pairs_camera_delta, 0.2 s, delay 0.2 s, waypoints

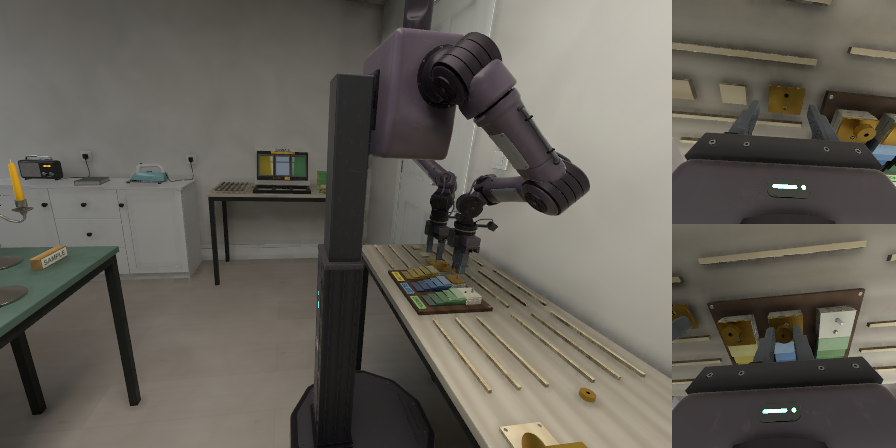R 399 143 992, -4 96 28, 16 28 -95, 25. L 384 114 1192, -4 96 28, 18 28 -94, 69. Base. Camera 478, 4 -96 -28

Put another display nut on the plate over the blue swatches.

R: position x=+1 y=+1 z=-3 rotation rx=-0.1 ry=+0.2 rz=-0.2 grip=-12 | L: position x=+1 y=+1 z=-3 | base forward=+1 left=+0 turn_left=+0.0
